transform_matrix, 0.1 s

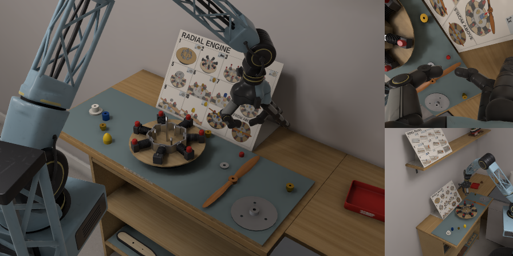R 610 -366 1031, 11 8 -99, 52 -86 -1, 24, tips 0 -25 158, 30 122 159, 0 22 160, -30 123 159. Base. Camera -526 -553 1844, 77 24 -59, 31 -95 1
matrix: 0.848 0.518 0.112 0.610 0.513 -0.855 0.075 -0.366 0.135 -0.006 -0.991 1.031; gripper: 0.024; thumb: 0.000 -0.025 0.158; index: 0.030 0.122 0.159; middle: 0.000 0.022 0.160; ring: -0.030 0.123 0.159
base: 0.000 0.000 0.000

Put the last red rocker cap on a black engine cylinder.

matrix: 0.843 0.525 0.117 0.610 0.520 -0.851 0.070 -0.365 0.136 0.001 -0.991 0.977; index: 0.030 0.125 0.156; ring: -0.030 0.125 0.157
